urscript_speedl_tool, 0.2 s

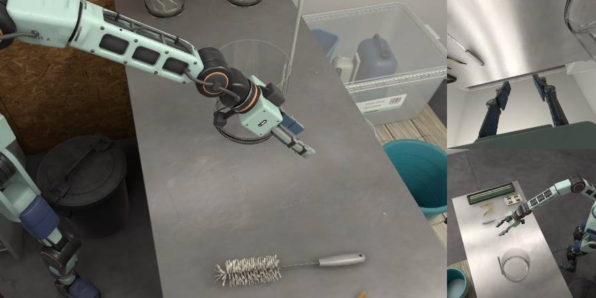R 167 715 606, 67 74 9, -20 6 98, 60. Camera 926, 0 78 63, 100 -1 0

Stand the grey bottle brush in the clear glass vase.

speedl(in_tool([0.107, -0.177, 0.089, 0.05, 0.05, 0.00]), a=5)
rq_move(144)
